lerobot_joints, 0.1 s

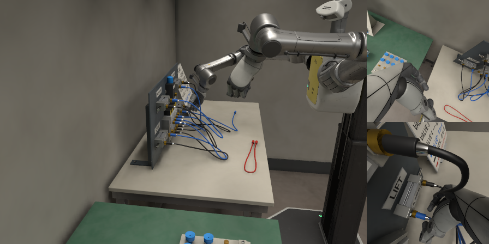R joints 71 49 -76 77 -116 65 -24, 752 -191 122, 50 50 -71, 1 -82 -57, 15, tips 16 30 122, 17 74 124, 7 47 78, -11 44 72. L joints 45 117 -45 87 -46 80 -133, 458 503 463, -12 -74 -66, -60 -48 64, 12, tips 16 -31 122, 18 -71 124, 7 -47 80, -11 -43 71. Torso joints 742. Base. Camera 471 1555 759, 16 -91 -37, -99 -17 0
{"right_j1.pos": 70.9, "right_j2.pos": 49.3, "right_j3.pos": -75.8, "right_j4.pos": 77.3, "right_j5.pos": -115.6, "right_j6.pos": 65.2, "right_j7.pos": -23.7, "right_grip.pos": 14, "right_thumb_x.pos": 16.3, "right_thumb_y.pos": 29.9, "right_thumb_z.pos": 122.2, "right_index_x.pos": 17.4, "right_index_y.pos": 74.3, "right_index_z.pos": 124.5, "right_middle_x.pos": 7.1, "right_middle_y.pos": 47.2, "right_middle_z.pos": 78.1, "right_ring_x.pos": -10.8, "right_ring_y.pos": 43.5, "right_ring_z.pos": 71.5, "left_j1.pos": 45.0, "left_j2.pos": 116.7, "left_j3.pos": -45.4, "left_j4.pos": 87.2, "left_j5.pos": -46.3, "left_j6.pos": 80.5, "left_j7.pos": -132.7, "left_grip.pos": 11, "left_thumb_x.pos": 16.4, "left_thumb_y.pos": -30.8, "left_thumb_z.pos": 122.2, "left_index_x.pos": 17.7, "left_index_y.pos": -70.6, "left_index_z.pos": 123.8, "left_middle_x.pos": 6.6, "left_middle_y.pos": -46.6, "left_middle_z.pos": 79.8, "left_ring_x.pos": -10.7, "left_ring_y.pos": -43.4, "left_ring_z.pos": 71.2, "t1.pos": 742.0, "forward.pos": 0.0, "left.pos": 0.0, "turn_left.pos": 0.0}

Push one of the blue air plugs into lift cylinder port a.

{"right_j1.pos": 71.5, "right_j2.pos": 53.2, "right_j3.pos": -75.6, "right_j4.pos": 84.5, "right_j5.pos": -115.3, "right_j6.pos": 67.5, "right_j7.pos": -20.7, "right_grip.pos": 14, "right_thumb_x.pos": 16.4, "right_thumb_y.pos": 30.7, "right_thumb_z.pos": 122.0, "right_index_x.pos": 17.2, "right_index_y.pos": 74.0, "right_index_z.pos": 124.4, "right_middle_x.pos": 7.1, "right_middle_y.pos": 47.4, "right_middle_z.pos": 79.9, "right_ring_x.pos": -10.8, "right_ring_y.pos": 43.0, "right_ring_z.pos": 71.1, "left_j1.pos": 45.0, "left_j2.pos": 116.8, "left_j3.pos": -45.4, "left_j4.pos": 87.3, "left_j5.pos": -46.3, "left_j6.pos": 80.4, "left_j7.pos": -132.7, "left_grip.pos": 11, "left_thumb_x.pos": 16.7, "left_thumb_y.pos": -30.8, "left_thumb_z.pos": 122.3, "left_index_x.pos": 17.5, "left_index_y.pos": -70.2, "left_index_z.pos": 123.7, "left_middle_x.pos": 6.2, "left_middle_y.pos": -47.1, "left_middle_z.pos": 79.4, "left_ring_x.pos": -10.7, "left_ring_y.pos": -43.4, "left_ring_z.pos": 71.3, "t1.pos": 742.0, "forward.pos": 0.1, "left.pos": 0.0, "turn_left.pos": 0.0}
